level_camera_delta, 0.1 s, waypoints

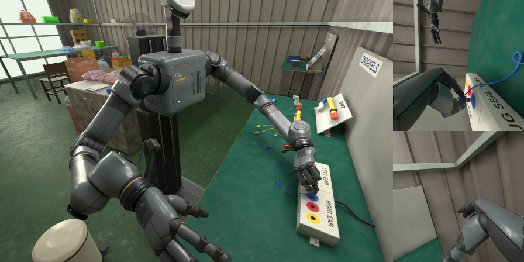R 21 317 180, 85 52 -3, 16 -32 -93, 96, tips 17 -13 122, 29 106 123, 6 107 125, -18 107 121. L 392 477 425, 37 64 -68, 71 28 65, 0, tips 17 -34 123, 24 -57 125, 6 -45 63, -14 -43 57. Base. Camera 559, 0 51 86, 100 0 0

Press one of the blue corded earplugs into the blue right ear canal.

R500500501500500500500t500500500 L500506501500500500499t503490497i499509496m500500500r500500500 B500500500
